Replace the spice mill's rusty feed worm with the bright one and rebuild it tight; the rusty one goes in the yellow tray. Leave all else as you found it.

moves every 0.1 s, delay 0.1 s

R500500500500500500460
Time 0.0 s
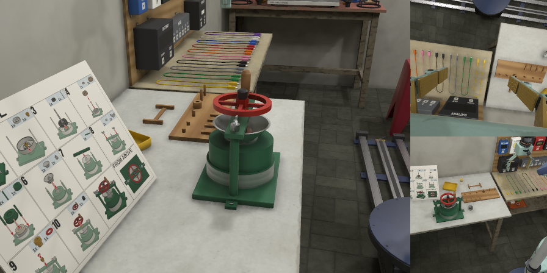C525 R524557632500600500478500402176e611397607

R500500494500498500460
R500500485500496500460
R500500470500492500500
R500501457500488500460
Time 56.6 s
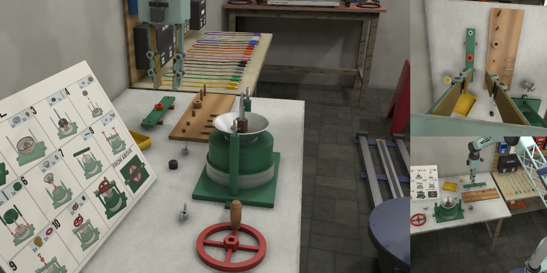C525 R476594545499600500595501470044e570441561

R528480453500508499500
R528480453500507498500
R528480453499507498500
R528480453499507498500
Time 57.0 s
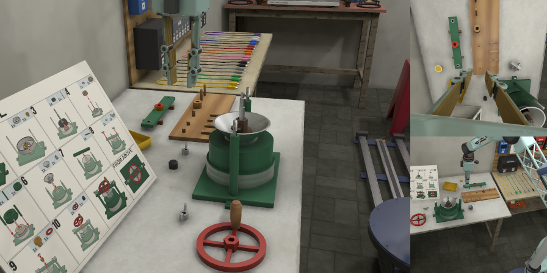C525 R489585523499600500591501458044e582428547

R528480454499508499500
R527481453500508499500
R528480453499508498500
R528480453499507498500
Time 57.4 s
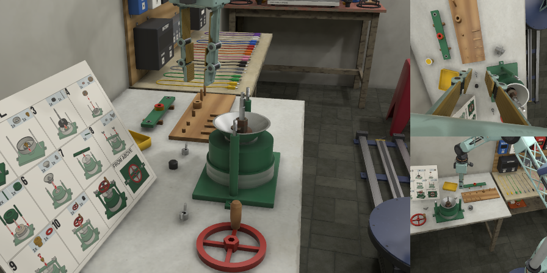C525 R499577506498600501586502449044e589423539

R528480454499507499500
R528480453499507499500
R527480454499508499500
R527481455499508498500
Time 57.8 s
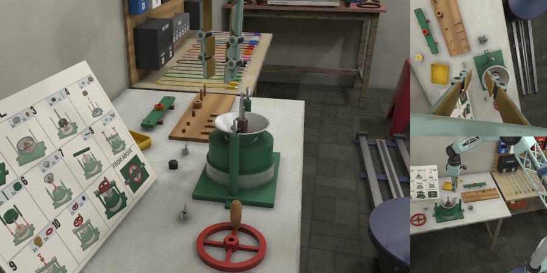C525 R511569487498600500580501440044e598416529

R526484457499507498500
R519495468499505499500
R512509480
R505527492499501499500
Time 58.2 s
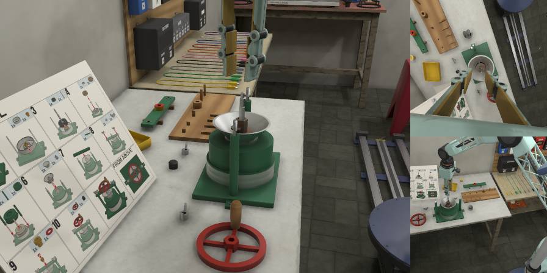C525 R520564471499600501574501433044e606413520

R501538498
R499543500
R499542500
R500534500
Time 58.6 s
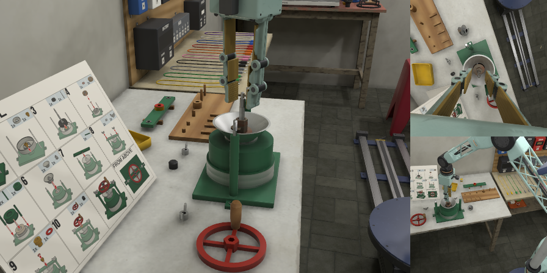C525 R521580470500600500574500432044e601420516

R500524500
R500514500
R500508500
hold
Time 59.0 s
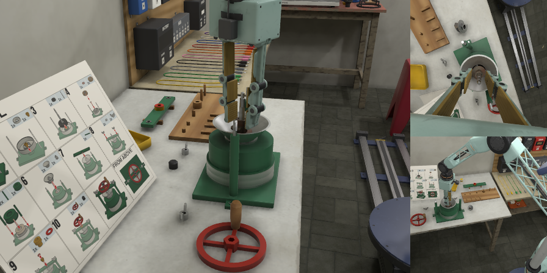C525 R521589470500600500574500432044e597426514

hold
R500500500
R500500500500500500460
R500500500500500500460
R500500500500500500460
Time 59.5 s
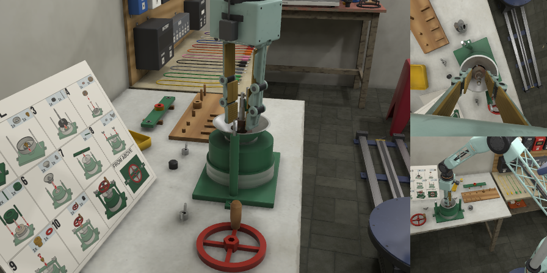C525 R521590470500600500574500432035e597426514

R500500500500500500465
hold
hold
hold
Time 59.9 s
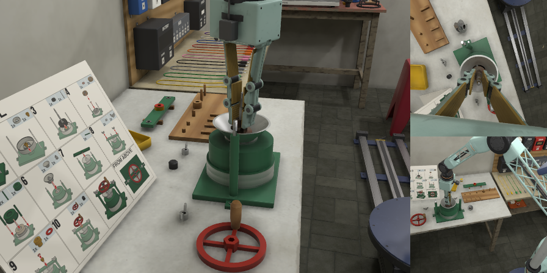C525 R521590470500600500574500432022e597426514

hold
R500491500
R500483500
R500474500
R500473500
R500472500
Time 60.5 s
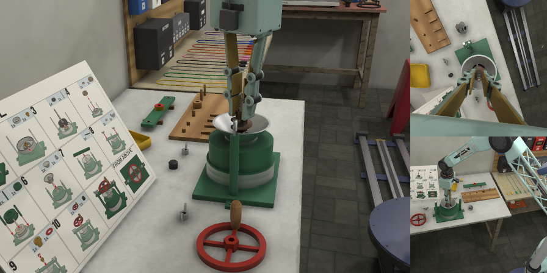C525 R521584470499600499574500432022e599423515

R500472500
R500473500
R500472500
R500471500
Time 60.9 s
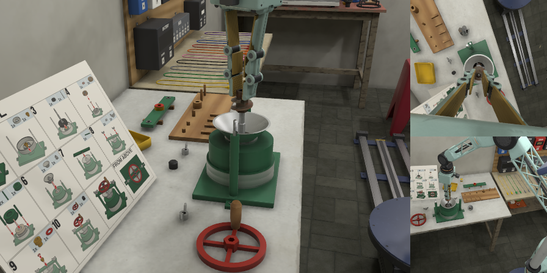C525 R521572470499600500574500432022e603417518

R500472500
R500472500
R499473501
R495482503500498500500
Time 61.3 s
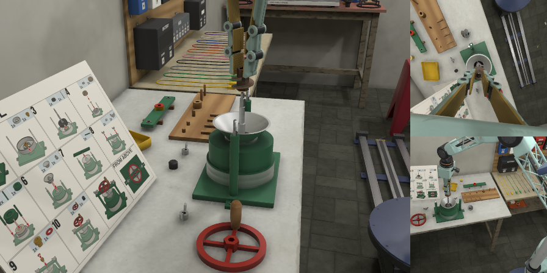C525 R521559470499600500574500432022e608411521

R489493505500495500500
R481505509500489500500
R474513513500484499500
R468517516500482500500
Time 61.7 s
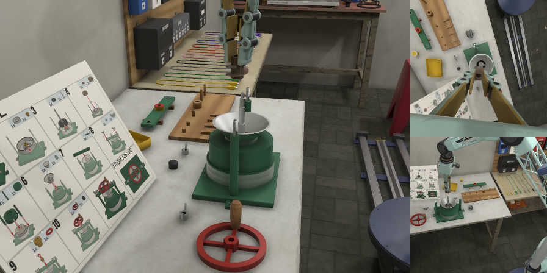C525 R517556472500600500579500439022e606412522

R466519516500481501500
R466519517500481502500
R466519517500481502500
R466519518500481502500
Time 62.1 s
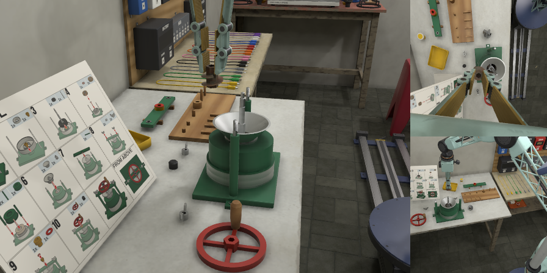C525 R501565480501600500594499465022e593424525

R466518517500481502500
R466519517500481502500
R466519517500481501500
R466519517500481501500
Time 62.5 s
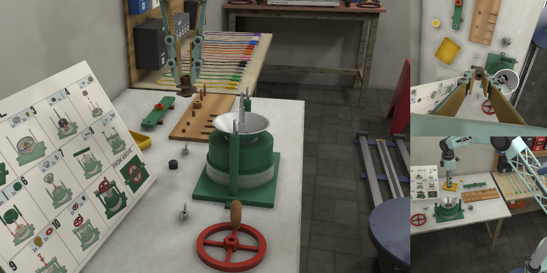C525 R489571486501600500599499489022e585433527

R466519517500481502500
R466519517499480502500
R466519517499481502500
R466519517500481502500
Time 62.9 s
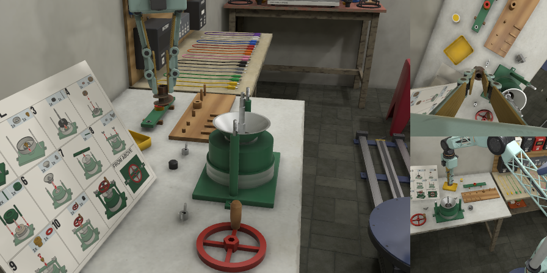C525 R475579493501600500598499518022e575446530

R466519516500481502500
R466519517500481502500
R467519516500482501500
R474517513500484502500
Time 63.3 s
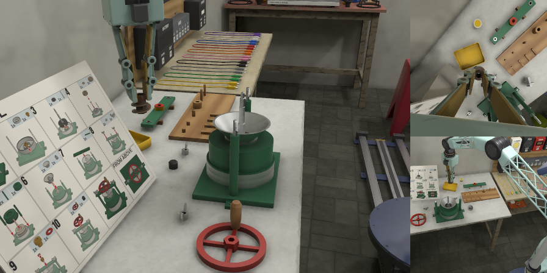C525 R461587501501600500589499545022e566461534

R481516510500487502500
R488519506500492502500
R492527502
R496535501
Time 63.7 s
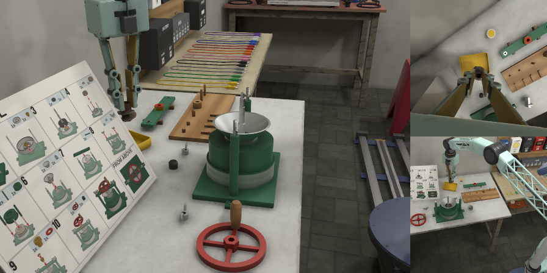C525 R452595505501600500579500561022e560474537

R498537500
R500531500
R500522500
R501512500
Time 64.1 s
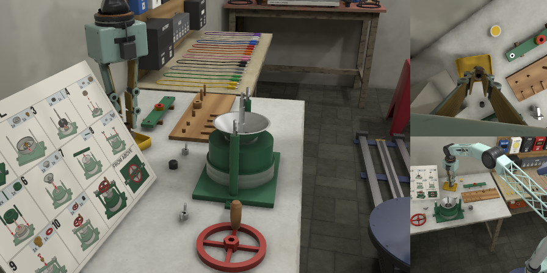C525 R451609506501600500579499561022e557483536

R500507500
R500503500
R500502500500500500522
hold
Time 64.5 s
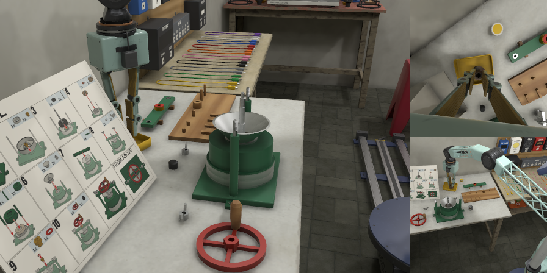C525 R451613506500600500579500561022e557485536

hold
hold
hold
hold
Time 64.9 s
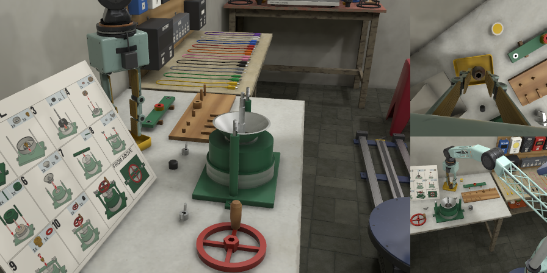C525 R451613506500600500579500561044e557485536

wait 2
R500491500
R500481500
R501471500
R503472501
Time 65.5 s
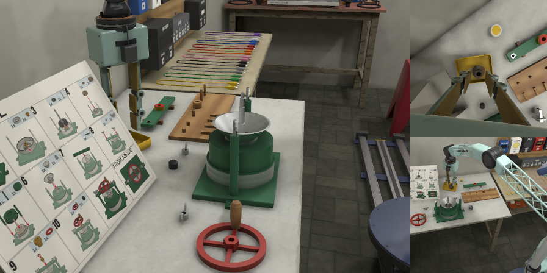C525 R451607506500600500579500561044e558480536

R509479503498500498500
R517488506495500496520
R531498512491500492500
R545501517488500490500
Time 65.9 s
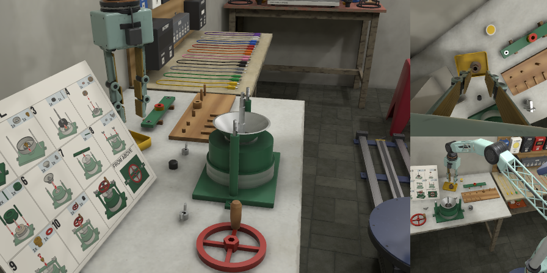C525 R456601507503600496579501561044e560473538

R552503520486500488500
R554503520485500487500
R553504520485499486500
R554503521485499486500
